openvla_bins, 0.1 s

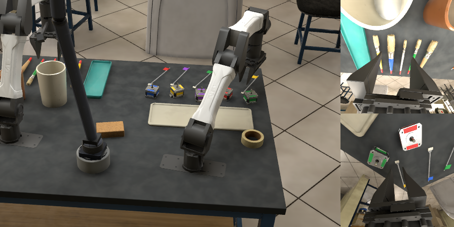R 272 -122 1926, -2 76 65, -84 -36 40, 26. L -443 -207 1905, -2 83 55, -98 -11 14, 75. Camera 1050, 3 -82 -57

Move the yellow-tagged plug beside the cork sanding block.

129 132 133 126 127 128 89 128 128 128 128 128 128 255
